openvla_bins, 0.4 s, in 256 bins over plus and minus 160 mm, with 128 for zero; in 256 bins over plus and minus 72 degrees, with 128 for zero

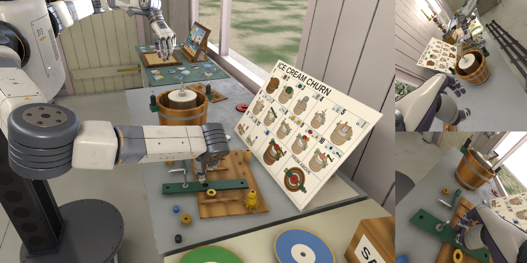R 11 134 779, 0 85 53, -5 -53 85, 4, tips 15 37 125, 24 57 126, 6 55 125, -10 40 66, -22 39 59. L -147 -321 1128, 0 85 53, -61 -42 67, 35, tips 15 -22 125, 24 -72 126, 6 -71 125, -10 -40 66, -21 -39 60. Base. Camera 1341, 0 -85 -53

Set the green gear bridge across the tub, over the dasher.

128 128 128 128 128 128 116 128 109 128 128 145 128 128 147 128 128 128 128 128 128 128 128 128 128 128 128 128 92 128 128 128 128 128 128 128 128 128 128 128 128 128 128 128 128 128 128
